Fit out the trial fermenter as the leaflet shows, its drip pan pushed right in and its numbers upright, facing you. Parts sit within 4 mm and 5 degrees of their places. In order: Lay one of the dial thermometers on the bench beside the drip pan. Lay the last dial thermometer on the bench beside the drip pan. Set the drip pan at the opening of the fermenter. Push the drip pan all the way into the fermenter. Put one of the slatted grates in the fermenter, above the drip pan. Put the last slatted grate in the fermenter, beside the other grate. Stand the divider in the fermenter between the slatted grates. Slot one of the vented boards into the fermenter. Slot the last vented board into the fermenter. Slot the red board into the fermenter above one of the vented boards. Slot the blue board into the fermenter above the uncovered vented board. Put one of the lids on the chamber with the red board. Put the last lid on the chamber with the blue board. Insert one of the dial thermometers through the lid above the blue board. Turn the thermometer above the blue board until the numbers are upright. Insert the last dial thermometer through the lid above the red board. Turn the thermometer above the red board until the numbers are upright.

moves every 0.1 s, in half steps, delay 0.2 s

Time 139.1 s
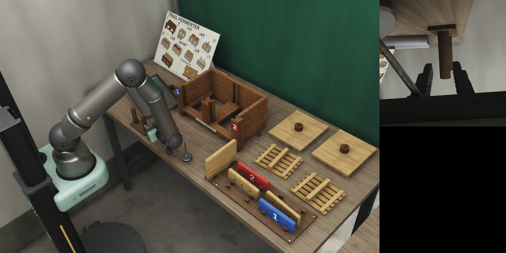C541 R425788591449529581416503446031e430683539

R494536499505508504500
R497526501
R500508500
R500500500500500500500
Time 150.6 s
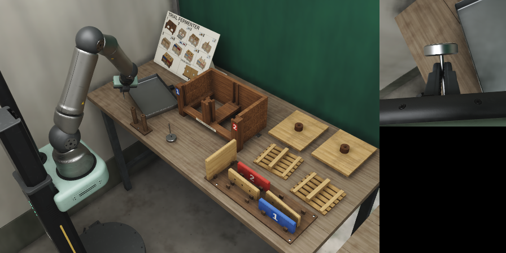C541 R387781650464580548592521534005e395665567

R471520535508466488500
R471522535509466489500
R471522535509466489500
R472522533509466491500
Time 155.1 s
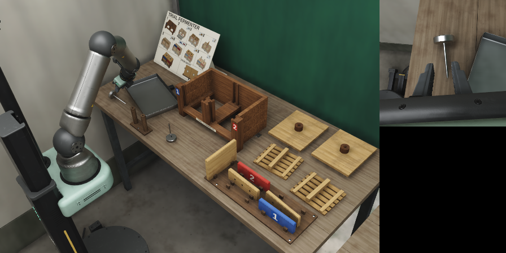C541 R385783655454581536562500578027e402672572

B500449500
B500458500
B500471500
B500486500
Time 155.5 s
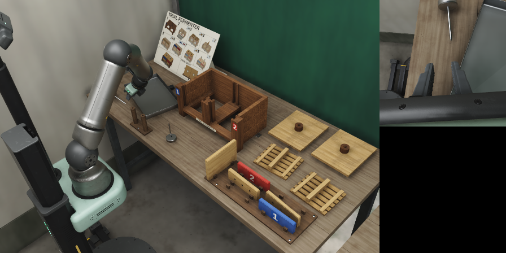C541 R401783637454581536562500578027e418672554

hold
hold
hold
hold
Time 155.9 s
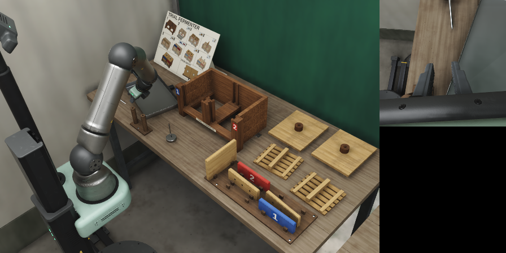C541 R404783633454581536562500578027e424672548

hold
R503480493501498494500
R508460486500498485500
R513464477503496475500
R520482472502492466500
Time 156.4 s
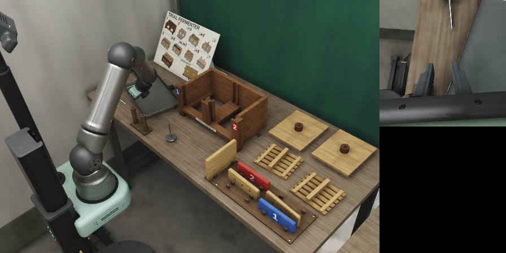C541 R405780632457582536561498579027e420668545

R521490468501492463500
R519488467501492465500
R522486466501492465500
R524488467501492465500
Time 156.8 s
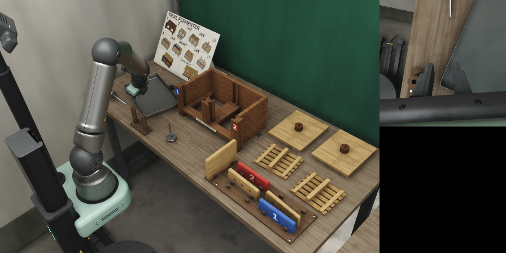C541 R409775626476590536555482582027e408660539

R521488468499492464500
R521490468497492463500
R521490468497492463500
R521492468497492463500
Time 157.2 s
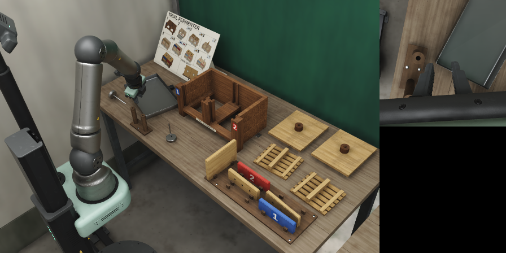C541 R414773619499594535543469585027e397655534

R521494468494492464500
R521496468494492464500
R521498468494492464500
R520500470494492464503
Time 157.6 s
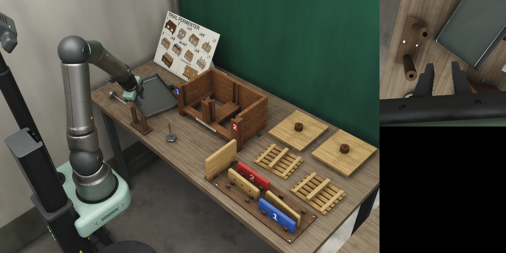C541 R418771613519592533530462588027e388653532

R520502470492494464500
R520504470492494464500e425512514
R520506470492494464500
R520506470491494463500
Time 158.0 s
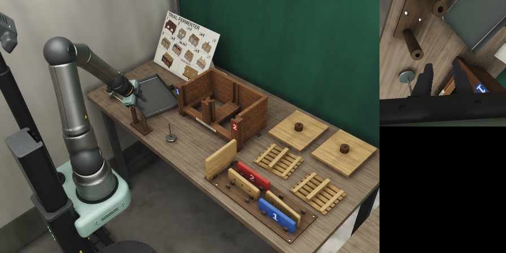C541 R423771605544585531512461591030e372654532

R520508470490494465500
R518510471490494465500
R518512471490494465500
R518514471490496465500
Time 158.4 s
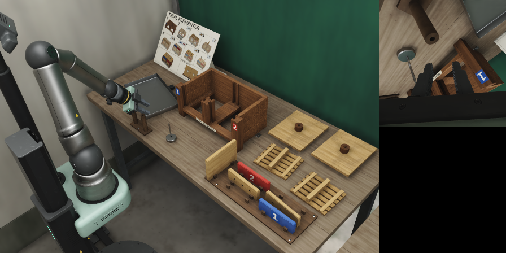C541 R427773598563572528497466594030e352661539

R518516471490498465500
R518516471487498466500
R516514470487496466500
R517516468487498466500
